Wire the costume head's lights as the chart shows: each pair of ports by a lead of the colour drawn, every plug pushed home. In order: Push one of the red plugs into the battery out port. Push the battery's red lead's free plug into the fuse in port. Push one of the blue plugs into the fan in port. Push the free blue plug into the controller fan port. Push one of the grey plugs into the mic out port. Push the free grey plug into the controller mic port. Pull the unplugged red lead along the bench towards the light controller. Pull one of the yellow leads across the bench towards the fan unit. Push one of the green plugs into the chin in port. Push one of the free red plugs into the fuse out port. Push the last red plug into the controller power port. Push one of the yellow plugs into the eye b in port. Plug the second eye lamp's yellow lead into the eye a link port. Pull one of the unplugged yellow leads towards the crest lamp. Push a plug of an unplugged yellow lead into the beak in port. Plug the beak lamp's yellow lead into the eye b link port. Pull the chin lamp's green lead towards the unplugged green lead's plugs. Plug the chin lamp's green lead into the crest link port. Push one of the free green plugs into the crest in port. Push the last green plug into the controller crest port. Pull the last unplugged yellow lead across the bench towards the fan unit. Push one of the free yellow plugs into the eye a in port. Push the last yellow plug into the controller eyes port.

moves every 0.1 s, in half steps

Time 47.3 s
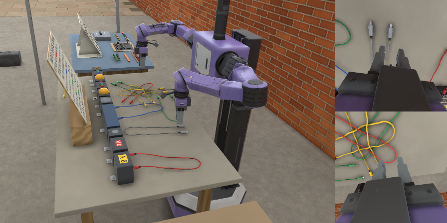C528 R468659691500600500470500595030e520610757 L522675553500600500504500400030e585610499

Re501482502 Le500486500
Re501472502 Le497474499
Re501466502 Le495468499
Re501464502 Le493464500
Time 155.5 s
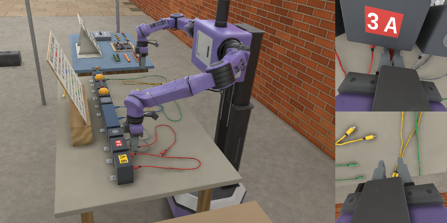C528 R468659691500600499470500596030e521599757 L473684509495600498470500596011e552596506

L493502500501500502500
L486502497
L481502495
L482500494
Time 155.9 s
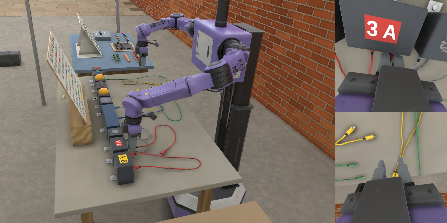C528 R468659691500600499470500596030e521599757 L471684508495600499470500596011e551596506

L482500494
L482500494
L481498495
L481498495
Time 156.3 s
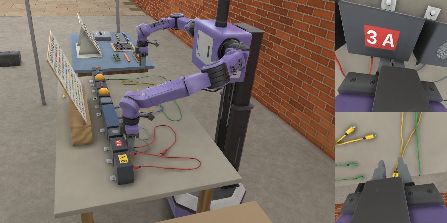C528 R469658691499600499470500595030e521599757 L469684507496600499471500596011e548597508

L482498494
hold
L485498495
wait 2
L493500497499498503500
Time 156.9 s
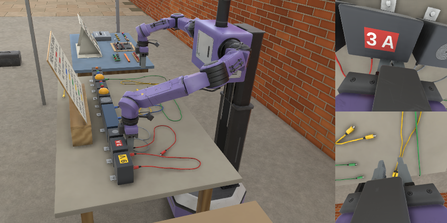C528 R469658691499600499470500595030e521599757 L468684507497600499471500596011e547597508

L497500499498498501510
L500500500500500500506
L500500500
hold
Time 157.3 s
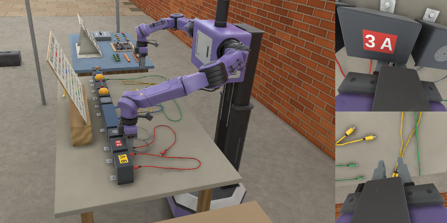C528 R468659691500600499471500596030e521599757 L468685507497600499471500596017e547597508

hold
L507498500
L511500503e515506491
L511500503e515504493
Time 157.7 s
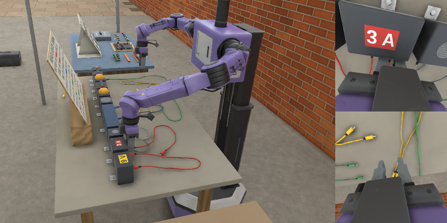C528 R468659691500600499470500596030e521599757 L469684508497600499471500596017e548597508

L507500503
hold
hold
L500500500500500500483
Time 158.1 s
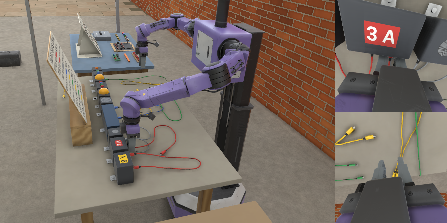C528 R468659691500600499470500596030e521599757 L470684508497600499471500596017e549597507

hold
L500500500
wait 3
L495500499
L489500497
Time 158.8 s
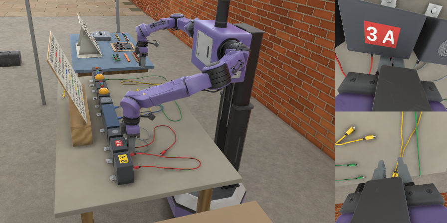C528 R468659691500600499470500596030e521599757 L470684508497600499470500596011e549597507

L482500494
L477500493
hold
hold
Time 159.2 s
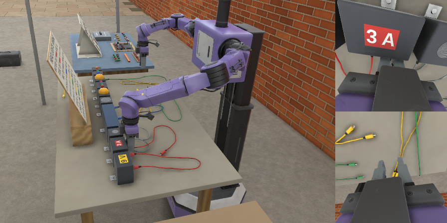C528 R469658691499600499470500595030e521599757 L469684507498600500471500596011e547598508

hold
hold
L482500494
L480500494
hold
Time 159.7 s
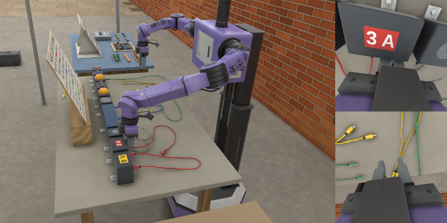C528 R469658692499600499470500595030e521599757 L469684507498600500471500596011e547598509

L481500495
L488500496
L495500499499498505516
L497500499
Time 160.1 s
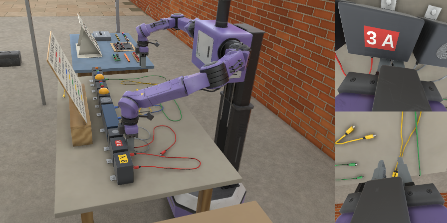C528 R469658691499600499470500596030e521599757 L469684507498600500471500596011e547597508

hold
hold
L503496501500500500500
L502496499
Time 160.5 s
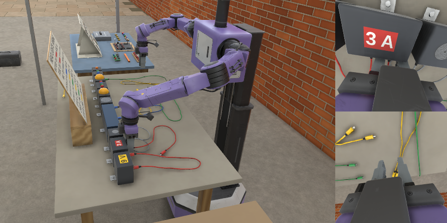C528 R468658691500600499471500596030e521599757 L468684508496600499470500595027e548597508

R499500498 L502490499
L511468503500498500500
R500500500 L526444508500494500500
L558440511500474500500e565470472
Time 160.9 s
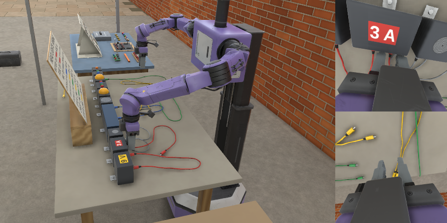C528 R468659691500600499470500596030e521599757 L470680508496600499469500595027e551594506

L588452514501450497503e583478468
L610476515502430496500e600488467
L617494515502422496500e603500473
L614504515504422495500
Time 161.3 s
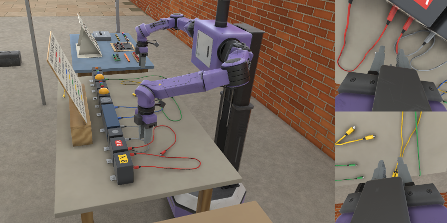C528 R468659691500600499470500596030e521599757 L487673510497600498438500578030e567591501

L607508514505426497500
L584506512503442498500
L559506509503458498500
L531504505501476497500
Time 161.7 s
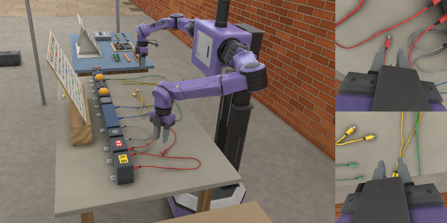C528 R468659691500600499470500596030e521599757 L502674512499600500414499550030e582594499

L513502502
hold
hold
hold
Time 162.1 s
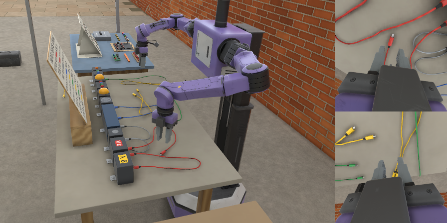C528 R468659691500600499470500596030e521599757 L504675512500600500411500546030e583595499

L503520501500508500500
L505542504500514500500
L506566506500518500500
L505576504502516499500
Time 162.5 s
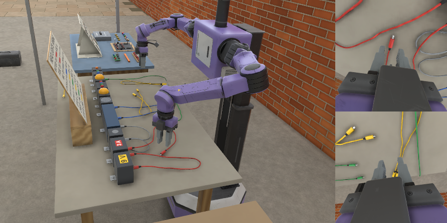C528 R468659691500600499470500596030e521599757 L505681513500600500414500552030e582595499

L504568502500512500500
L503552501
L501530502
L501516502
